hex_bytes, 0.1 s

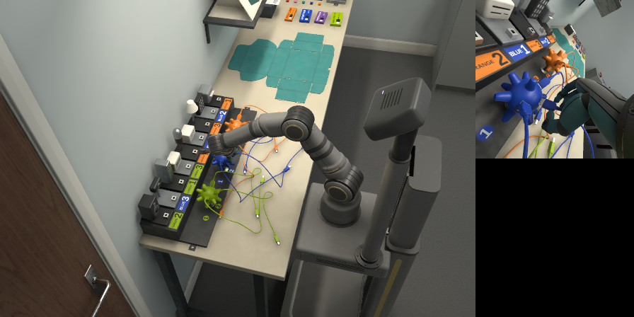R -109 1387 1168, 9 100 -2, 33 -1 94, 11, tips 14 23 91, 14 56 92, 6 36 62. Base. Camera 1491, -5 77 64, 100 7 0

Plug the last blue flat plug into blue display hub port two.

8028007F97EC80B7F1DC5800800800800800800800800800800800800
